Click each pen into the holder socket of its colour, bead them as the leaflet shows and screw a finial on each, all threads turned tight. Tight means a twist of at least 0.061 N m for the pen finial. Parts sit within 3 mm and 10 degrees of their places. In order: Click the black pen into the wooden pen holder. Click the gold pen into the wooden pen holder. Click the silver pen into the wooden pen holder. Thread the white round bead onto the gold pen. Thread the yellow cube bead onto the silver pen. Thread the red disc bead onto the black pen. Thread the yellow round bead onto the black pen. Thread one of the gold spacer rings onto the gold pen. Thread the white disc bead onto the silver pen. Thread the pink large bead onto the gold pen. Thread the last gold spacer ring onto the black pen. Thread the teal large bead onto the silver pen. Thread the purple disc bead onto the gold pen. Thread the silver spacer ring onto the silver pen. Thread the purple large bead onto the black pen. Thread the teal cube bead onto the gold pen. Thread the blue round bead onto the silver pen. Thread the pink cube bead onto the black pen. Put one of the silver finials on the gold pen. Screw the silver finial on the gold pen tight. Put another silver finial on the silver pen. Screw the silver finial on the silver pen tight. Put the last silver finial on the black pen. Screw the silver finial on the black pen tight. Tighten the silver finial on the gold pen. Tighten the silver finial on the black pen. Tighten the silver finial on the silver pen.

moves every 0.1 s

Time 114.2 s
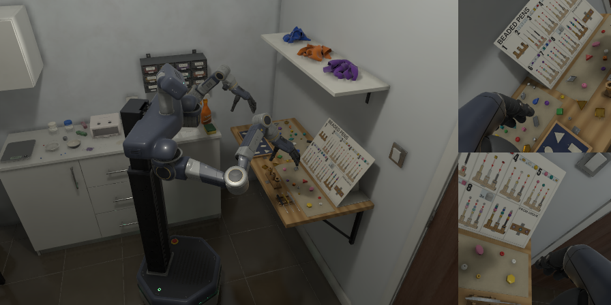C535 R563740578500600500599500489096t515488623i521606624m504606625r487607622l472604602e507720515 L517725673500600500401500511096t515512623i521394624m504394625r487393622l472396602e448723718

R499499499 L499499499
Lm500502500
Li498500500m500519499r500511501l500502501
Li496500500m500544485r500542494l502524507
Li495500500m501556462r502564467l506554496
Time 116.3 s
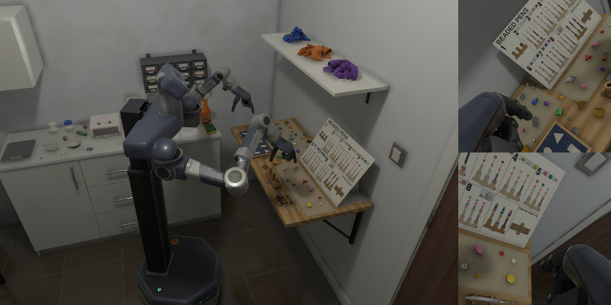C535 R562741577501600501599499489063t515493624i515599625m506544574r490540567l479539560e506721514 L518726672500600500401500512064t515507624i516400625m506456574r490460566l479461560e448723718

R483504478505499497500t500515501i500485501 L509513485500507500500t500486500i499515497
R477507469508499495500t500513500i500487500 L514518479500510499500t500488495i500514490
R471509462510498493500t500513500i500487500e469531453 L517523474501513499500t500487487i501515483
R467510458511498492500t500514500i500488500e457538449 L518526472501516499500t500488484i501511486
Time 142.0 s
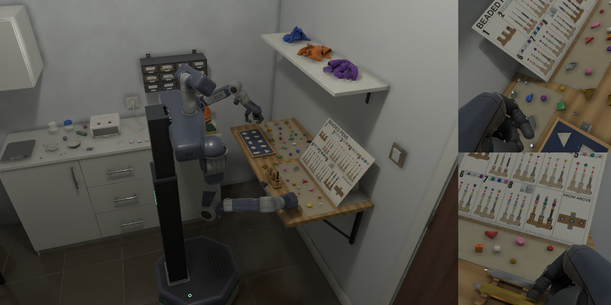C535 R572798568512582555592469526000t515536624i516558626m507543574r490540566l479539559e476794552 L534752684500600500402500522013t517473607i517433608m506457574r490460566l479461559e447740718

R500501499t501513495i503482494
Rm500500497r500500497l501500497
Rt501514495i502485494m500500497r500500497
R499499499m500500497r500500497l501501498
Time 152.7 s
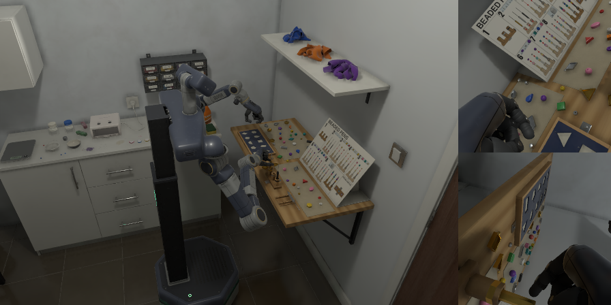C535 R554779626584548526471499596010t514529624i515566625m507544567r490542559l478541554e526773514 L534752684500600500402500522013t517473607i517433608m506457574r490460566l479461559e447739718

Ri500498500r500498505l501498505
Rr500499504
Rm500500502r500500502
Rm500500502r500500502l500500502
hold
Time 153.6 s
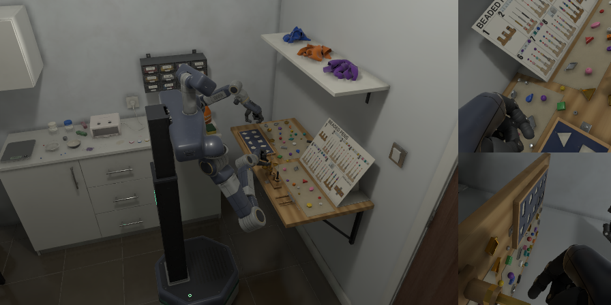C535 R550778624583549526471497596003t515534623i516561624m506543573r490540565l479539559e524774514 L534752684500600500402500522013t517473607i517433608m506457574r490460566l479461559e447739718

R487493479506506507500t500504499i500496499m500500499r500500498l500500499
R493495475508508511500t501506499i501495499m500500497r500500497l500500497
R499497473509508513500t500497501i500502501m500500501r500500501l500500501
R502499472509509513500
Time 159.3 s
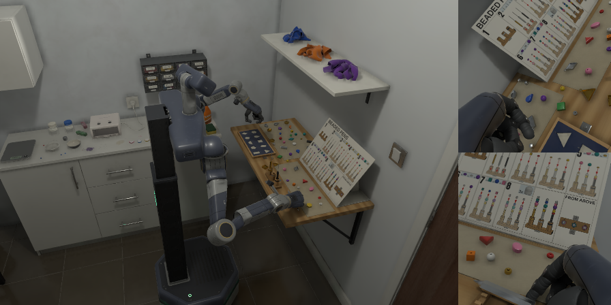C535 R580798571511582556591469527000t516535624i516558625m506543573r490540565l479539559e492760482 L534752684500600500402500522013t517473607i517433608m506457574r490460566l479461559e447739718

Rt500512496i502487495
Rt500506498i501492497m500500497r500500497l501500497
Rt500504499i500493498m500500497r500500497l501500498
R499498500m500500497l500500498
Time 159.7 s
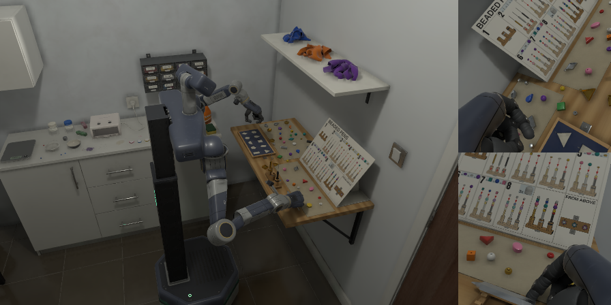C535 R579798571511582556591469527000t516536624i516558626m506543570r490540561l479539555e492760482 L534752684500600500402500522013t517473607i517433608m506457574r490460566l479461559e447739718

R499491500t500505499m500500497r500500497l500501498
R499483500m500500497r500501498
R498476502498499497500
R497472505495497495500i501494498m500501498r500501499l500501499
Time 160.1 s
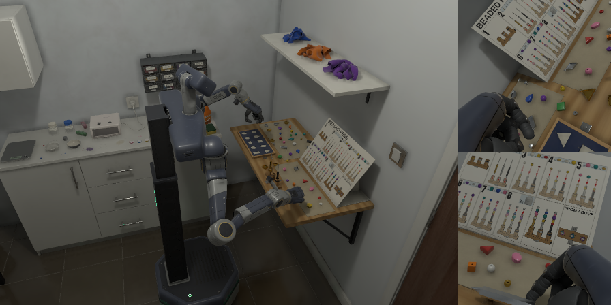C535 R579790572513583554590467529001t515535624i516557626m507543567r490541559l479540554e492759482 L534752684500600500402500522013t517473607i517433608m506457574r490460566l479461559e447739718

R496473510492494492500
R495477514490492489500
R494481516490492488500
R493483517490492488500
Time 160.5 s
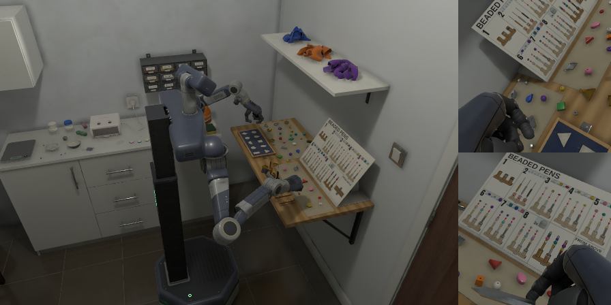C535 R577781577521588543580459545001t515535624i516557626m507544566r490541559l479541553e497757482 L534752684500600500402500522013t517473607i517433608m506457574r490460566l479461559e447739718

R493485518490492488500
R494486517490492488500
R493486516489492488500
R493486515489492488500
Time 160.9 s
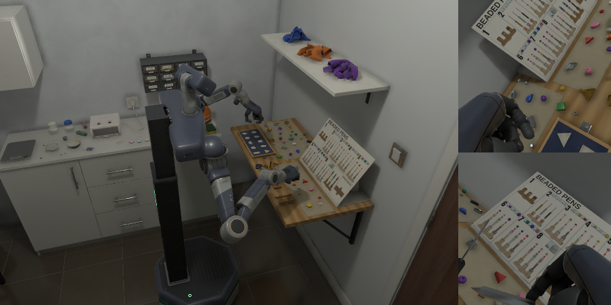C535 R575775584533589532565455561001t515535624i516557626m507544566r490541559l479541553e505757484 L534752684500600500402500522013t517473607i517433608m506457574r490460566l479461559e447739718

R493487515490491489500t502507498r499501499e521489502
R494488514489491489500e523487503
R494488514489492488500e522490505
R493488515490492488500e522490506
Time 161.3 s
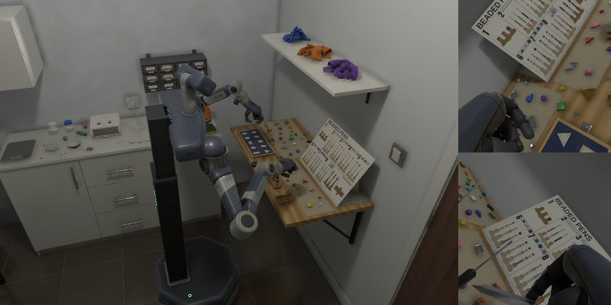C535 R573769591545587522548456576001t516535624i516557626m507544566r490542558l478541553e514753486 L534752684500600500402500522013t517473607i517433608m506457574r490460566l479461559e447739718

R493487515490492488500
R494488514489492488500
R493489514489492488500
R493489514490492489500
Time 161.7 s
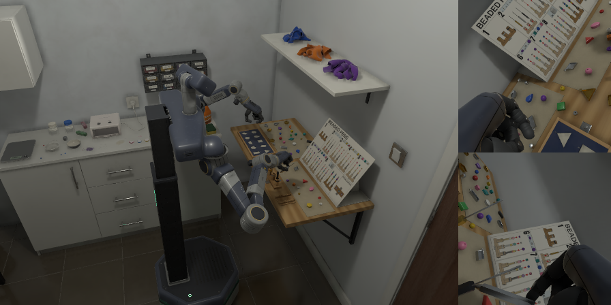C535 R571764597558580515531462587001t516535624i516557626m507544566r490542558l478541553e524747489 L534752684500600500402500522013t517473607i517433608m506457574r490460566l479461559e447739718

R492489515490492489500
R491490515489491488500
R490491515489491488500
R490492516490492488500
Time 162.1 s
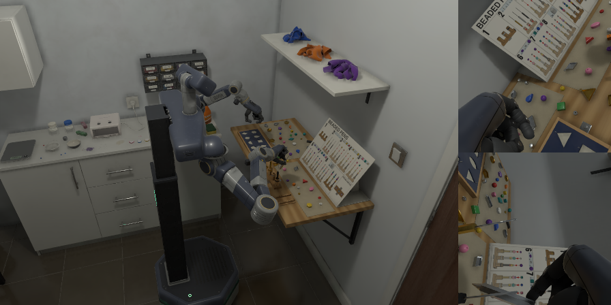C535 R568760604570571511513473596001t516535624i516557626m507544566r490542558l478541553e534741495 L534752684500600500402500522013t517473607i517433608m506457574r490460566l479461559e447739718

R488495517490492488500
R485498516489492488500
R483503515489492489500e520488523
R482507515490492489500e518491523
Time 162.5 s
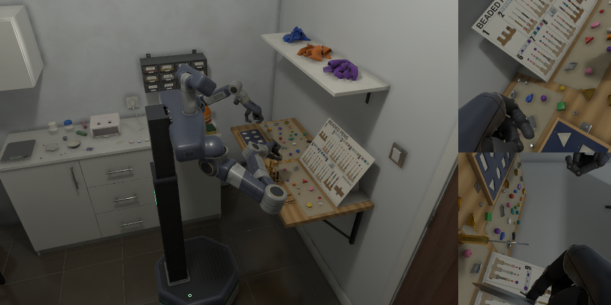C535 R562759611580559509497489599001t516535624i516557626m507544566r490542558l478541553e543736504 L534752684500600500402500522013t517473607i517433608m506457574r490460566l479461559e447739718

R483510513490492489500
R484512510491493491500
R489514506495496494500
R494514503498498497500
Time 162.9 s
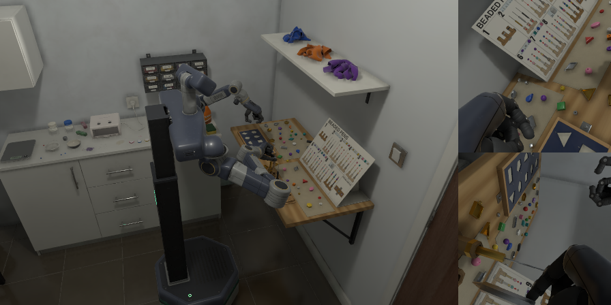C535 R557765615586550510488500599001t516535624i516557626m507544566r490542558l478541553e548736513 L534752684500600500402500522013t517473607i517433608m506457574r490460566l479461559e447739718

R497508500
R499502499
Rt500506498
hold
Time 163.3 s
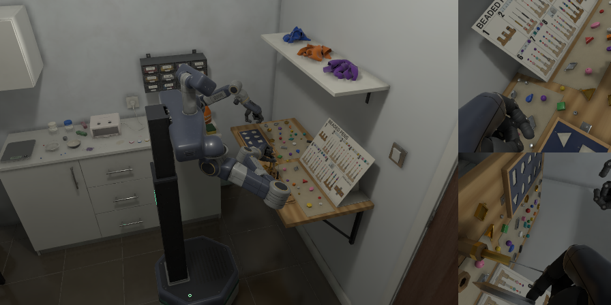C535 R557766615586550511488500599001t516535624i516557626m507544566r490542558l478541553e548737513 L534752684500600500402500522013t517473607i517433608m506457574r490460566l479461559e447739718

hold
R500500499499499500500
R500502498499497500500
R500502498498494500500
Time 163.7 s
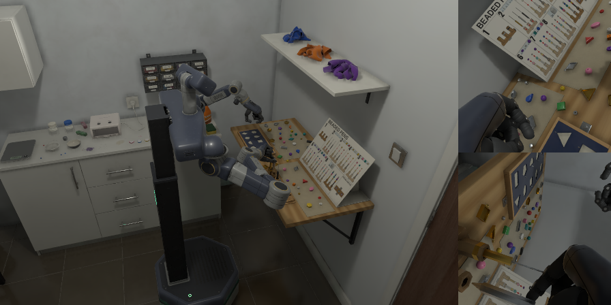C535 R557767615585550513484501599001t516535624i516557626m507544566r490542558l478541553e548736512 L534752684500600500402500522013t517473607i517433608m506457574r490460566l479461559e447739718

R500502498498493500500
R500503498498494500500
R500503498499496500500
R499504499500498500500
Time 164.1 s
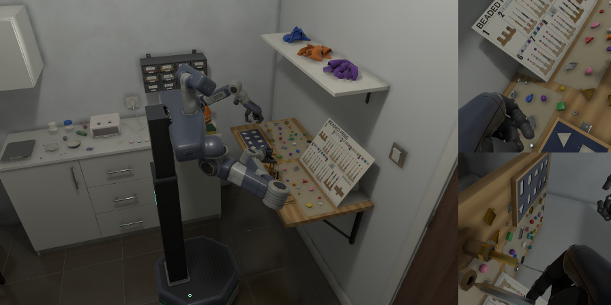C535 R557768615584551518477504597001t516535624i516557626m507544566r490542558l478541553e546733508 L534752684500600500402500522013t517473607i517433608m506457574r490460566l479461559e447739718

R499507499500499500500
R499508499
R499508499
R499507499
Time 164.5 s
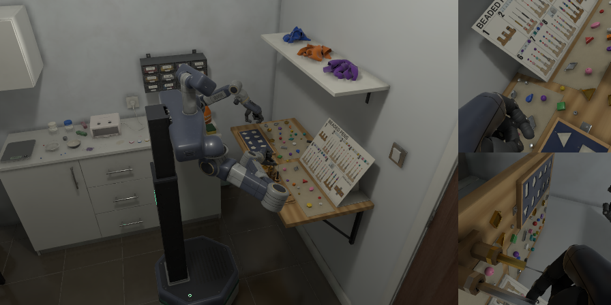C535 R557772615584551518476504597001t516535624i516557626m507544566r490542558l478541553e545735507 L534752684500600500402500522013t517473607i517433608m506457574r490460566l479461559e447739718

R499506499
R499507500
R499507500
R499504499
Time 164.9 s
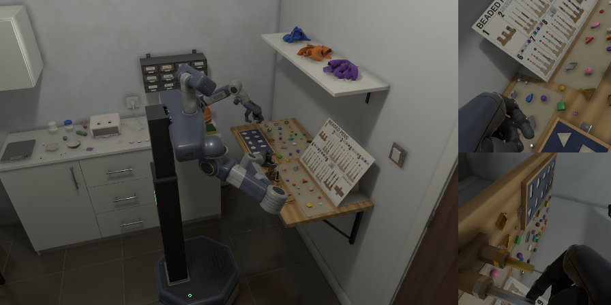C535 R557775615584551518476504597001t516535624i516557626m507544566r490542558l478541553e544738507 L534752684500600500402500522013t517473607i517433608m506457574r490460566l479461559e447739718

hold
hold
hold
R499502499t501510497i502490496
R499505499t501514496i503486495m500500499l500500499
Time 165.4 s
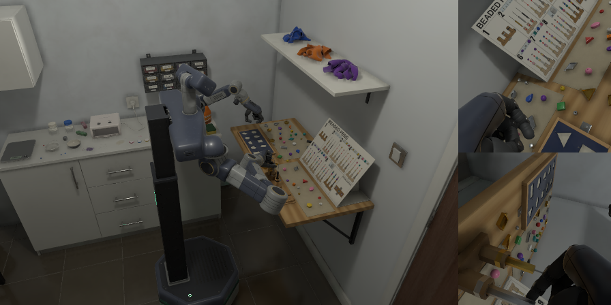C535 R557775615584551518476504597001t516535624i516557625m507544566r490542558l478541553e544739507 L534752684500600500402500522013t517473607i517433608m506457574r490460566l479461559e447739718

R499507499m500500498r500501498l500501499
R499507499i502486495
R500505499i501485494m500500498l500501499
R500503499
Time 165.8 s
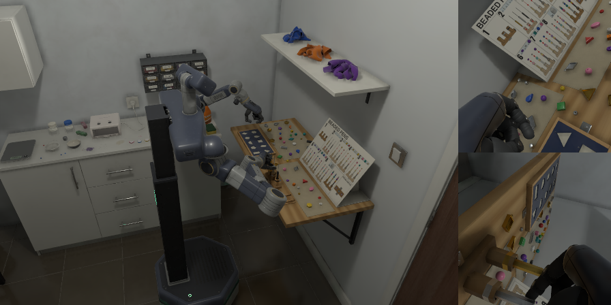C535 R557778615584551518476504597000t516536624i516557626m507545564r490543557l478542552e543741506 L534752684500600500402500522013t517473607i517433608m506457574r490460566l479461559e447739718

R499502499
hold
R499501499
hold
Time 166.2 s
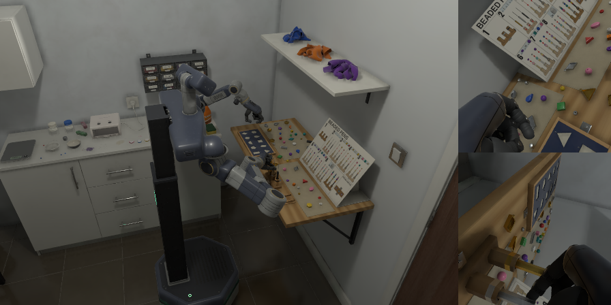C535 R557779615584551518476504597000t516536624i516557625m507545563r490543556l478542551e543742506 L534752684500600500402500522013t517473607i517433608m506457574r490460566l479461559e447739718

hold
hold
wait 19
R499501499
R499503499
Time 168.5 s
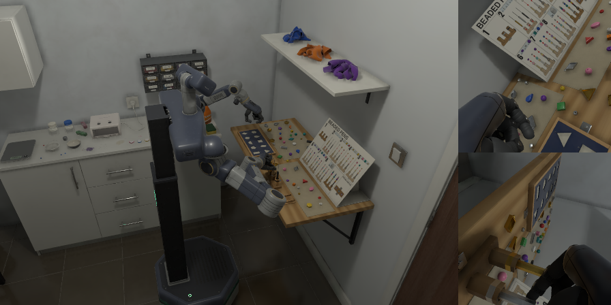C535 R557779615584551518476504597000t515536624i516557625m507545563r490543556l478542551e543742506 L534752684500600500402500522013t517473607i517433608m506457574r490460566l479461559e447739718

R499505499t502515495i503484494
R500506499t503518493i504481492e500501501
R500507499t504521491i504478490e500501502
R500508499t506524490i503475488
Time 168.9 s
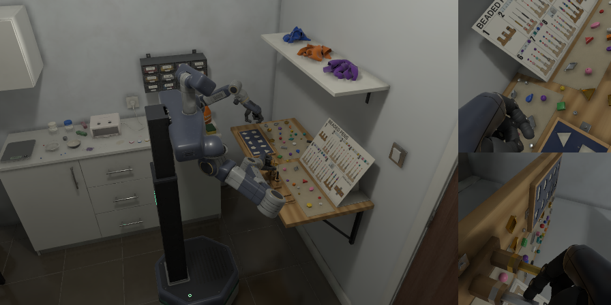C535 R557780615585550519476504597000t512537623i519557625m507545563r490543556l478542551e542743506 L534752684500600500402500522013t517473607i517433608m506457574r490460566l479461559e447739718

R500508499t508527488i502472486
R500509499t510530486i504470484
R501509499t511530486
R501508499i506471485
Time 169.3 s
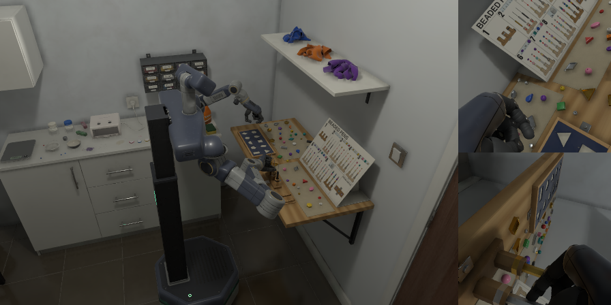C535 R557782615585550519476503597000t512536624i516556625m507544563r490543556l478542551e542744506 L534752684500600500402500522013t517473607i517433608m506457574r490460566l479461559e447739718

Rm500501500
hold
hold
R500504499t510525489i505477489
R500502499t510521492i504481492
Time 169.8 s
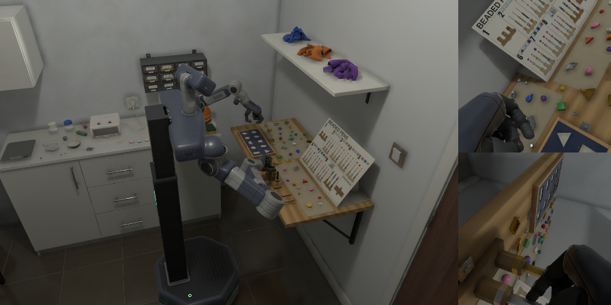C535 R557782615585550519476504597000t513536624i516556625m507545563r490543556l478542551e542744506 L534752684500600500402500522013t517473607i517433608m506457574r490460566l479461559e447739718

R500500499t510518494i503484494
R500499499t508515494i502487495
R500499499t508514495i502488496
R500498499t506513495i501489496
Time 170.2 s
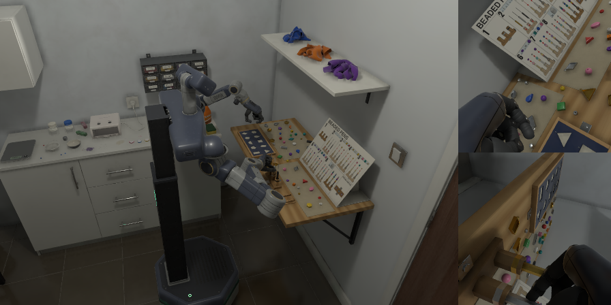C535 R557782615584551518476504597000t516535624i516556625m507545563r490543556l478542551e542743506 L534752684500600500402500522013t517473607i517433608m506457574r490460566l479461559e447739718

R500496499t506512496i501490497
R499496499t504510497i501492497
R499496499i501491497
R499496499t501511497
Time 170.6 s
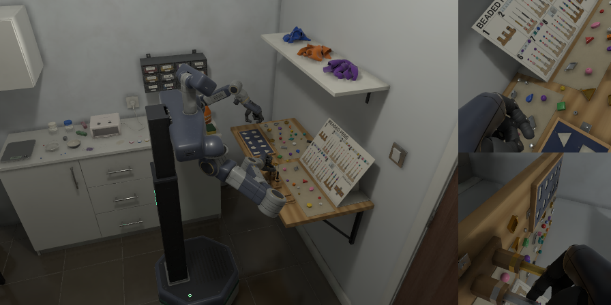C535 R558781615584551518476504597001t519535624i516557625m507545563r490543556l478542551e543742506 L534752684500600500402500522013t517473607i517433608m506457574r490460566l479461559e447739718

hold
Rt500510497
hold
hold
R499499499
Rt498510497
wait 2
Rt499506498i501494498
R499499499t500501500i500499500
Rt500499500i500501500
Rt500498500i499503500
Rt500497500i499504500
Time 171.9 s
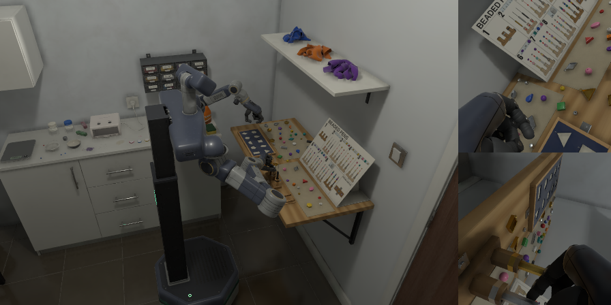C535 R557780615584551518476504597003t519534625i516559626m507545563r490543556l478542551e543742506 L534752684500600500402500522013t517473607i517433608m506457574r490460566l479461559e447739718

Rt499495500i499505500m500499502r500499501l500499501
Rt498497500m500501504r500498504l500500503
Rt497498500m500500505r500499503l500499504
Rm500499507r500499507l501498506
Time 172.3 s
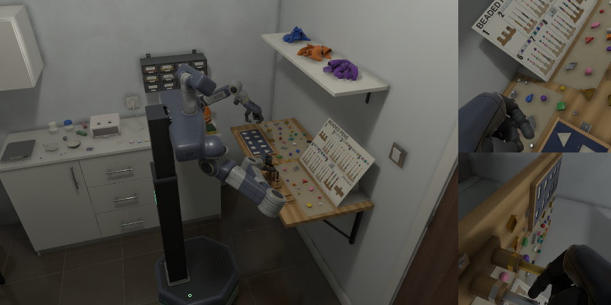C535 R558780615584551518476504597009t517530625i515564626m507546566r490541559l478542554e543742506 L534752684500600500402500522013t517473607i517433608m506457574r490460566l479461559e447739718

Rm500498506
Rt499500500m500499503l501499502
Rm499500502r500500502l500500502
Rm499500502r500500502
hold
Rm500500502l501499501
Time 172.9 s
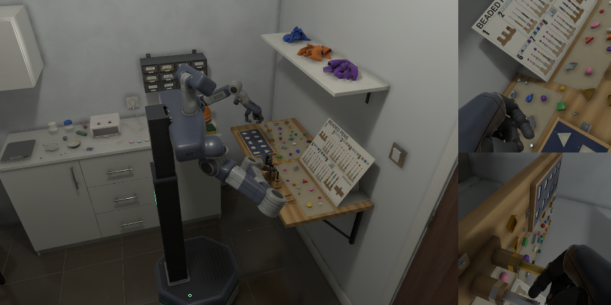C535 R557780615584551518476504597009t515530625i515564626m506544573r490540566l478540559e543742506 L534752684500600500402500522013t517473607i517433608m506457574r490460566l479461559e447739718

R496498499
R490495497
R485491494500501501500
R485487488501504504500
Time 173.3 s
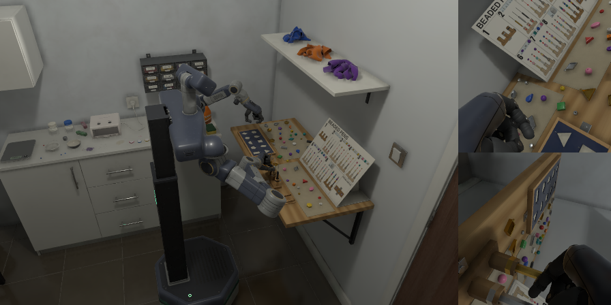C535 R554778614584551518477504597009t515530625i515564626m506544574r490540566l479539560e542742506 L534752684500600500402500522013t517473607i517433608m506457574r490460566l479461559e447739718

R491485482502507507500
R500486478503509510500
R507486478504511512500
R508487478504511513500
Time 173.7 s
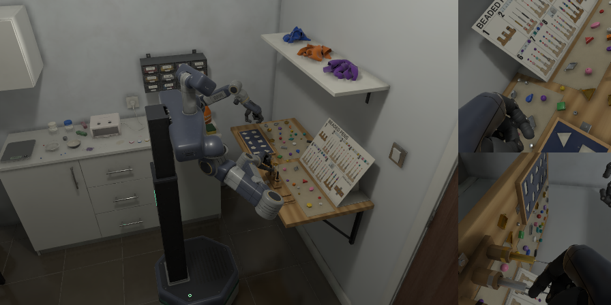C535 R553773605578562510490497599009t515530625i515564626m506544574r490540566l479539560e539739500 L534752684500600500402500522013t517473607i517433608m506457574r490460566l479461559e447739718

R508488479504511513500
R508488480504512513500
R508488481504511512500e490482486
R508489481504511512500
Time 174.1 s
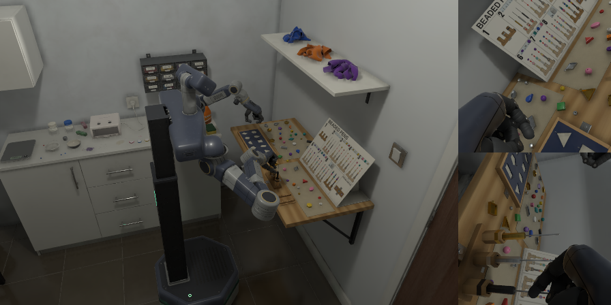C535 R556768596565576502508491599009t515530625i515564626m506544574r490540566l479539560e534732492 L534752684500600500402500522013t517473607i517433608m506457574r490460566l479461559e447740718

R508489481504511512500
R508489481503511513500
R507489481503511513500
R507489481504512512500
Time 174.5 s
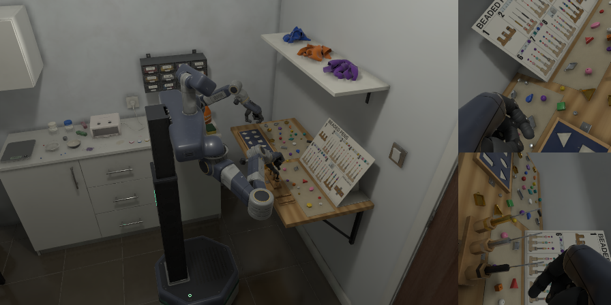C535 R560764588549587496527489596009t515530625i515564626m506544574r490540566l479539560e528725486 L534752684500600500402500522013t517473607i517433608m506457574r490460566l479461559e447740718

R508490481504512512500
R508490480504511512500
R508489480504511513500e487489491
R508489480504511513500
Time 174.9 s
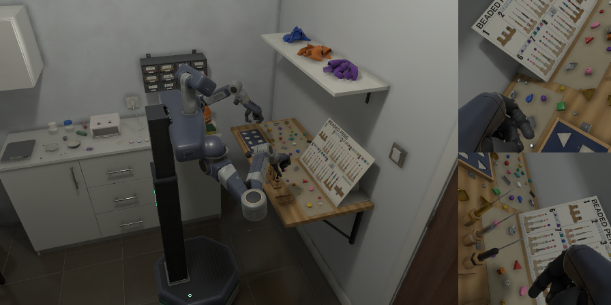C535 R563760579530595495545490589009t515530625i515564626m506544574r490540566l479539560e522722481 L534752684500600500402500522013t517473607i517433608m506457574r490460566l479461559e447739718

R509489479503511512500
R509489478503511512500
R509489478504511512500
R508489478504510511500
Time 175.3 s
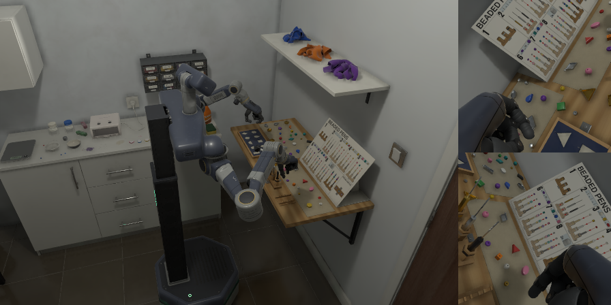C535 R566755570511599497561496579009t515530625i515564626m506544574r490540566l479539560e517720479 L534752684500600500402500522013t517473607i517433608m506457574r490460566l479461559e447739718

R507490480503508509500
R505492485501506507500e496494498 Le502500500
R503495490501503504500e497495499
hold
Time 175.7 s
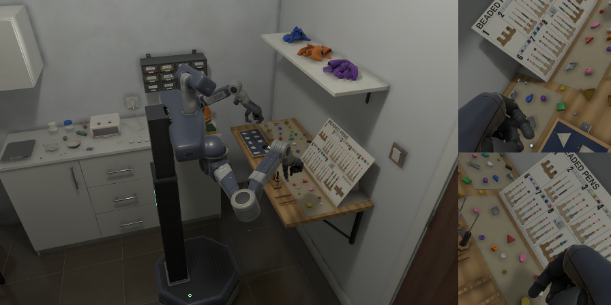C535 R569752563500600500568500573009t515530625i515564626m506544574r490540566l479539560e514719477 L534752684500600500402500522013t517473607i517433608m506457574r490460566l479461559e447740718

R499499499500501501500
R499499500
hold
B502500500
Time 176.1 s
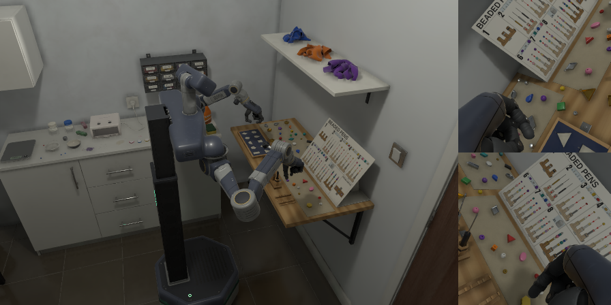C535 R569751563499600500569501573009t515530625i515564626m506544574r490540566l479539560e515718477 L534752684500600500402500522013t517473607i517433608m506457574r490460566l479461559e447740718

B511499500
B524497499
B536496499
B544496498
